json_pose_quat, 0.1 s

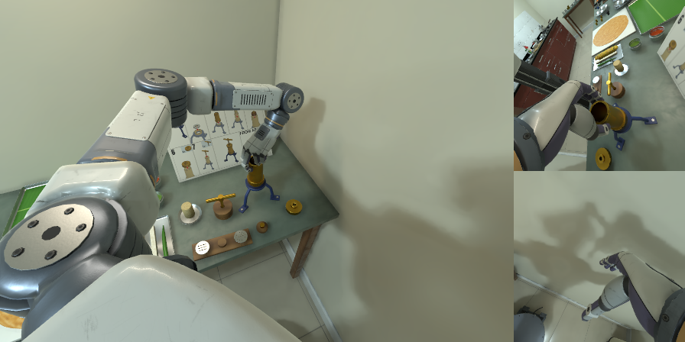R 291 -200 516, 0 0 -100, 87 -50 0, 96, tips 15 -12 123, 21 106 124, 4 106 125, -13 107 122, -28 104 102. L 497 363 184, 0 0 -100, 99 -15 0, 43, tips 14 -18 124, 24 -75 126, 6 -75 125, -10 -43 56, -22 -41 51. Base. Head 39 47. Camera 113 49 682, 53 42 -74, 62 -78 0
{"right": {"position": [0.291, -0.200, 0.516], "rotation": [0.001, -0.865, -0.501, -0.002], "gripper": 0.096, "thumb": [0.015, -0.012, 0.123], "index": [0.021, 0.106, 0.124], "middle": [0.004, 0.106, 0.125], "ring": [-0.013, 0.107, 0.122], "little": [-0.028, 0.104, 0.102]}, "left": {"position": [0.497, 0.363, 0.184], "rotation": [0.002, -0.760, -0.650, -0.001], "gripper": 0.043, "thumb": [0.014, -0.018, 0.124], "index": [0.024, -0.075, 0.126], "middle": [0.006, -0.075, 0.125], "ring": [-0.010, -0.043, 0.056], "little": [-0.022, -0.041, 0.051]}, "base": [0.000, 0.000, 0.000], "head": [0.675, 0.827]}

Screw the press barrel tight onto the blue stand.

{"right": {"position": [0.290, -0.200, 0.515]}, "left": {"position": [0.496, 0.364, 0.184], "rotation": [0.002, -0.754, -0.657, -0.001], "gripper": 0.029, "thumb": [0.014, -0.020, 0.124], "index": [0.024, -0.074, 0.126], "middle": [0.006, -0.074, 0.125], "little": [-0.021, -0.041, 0.052]}}
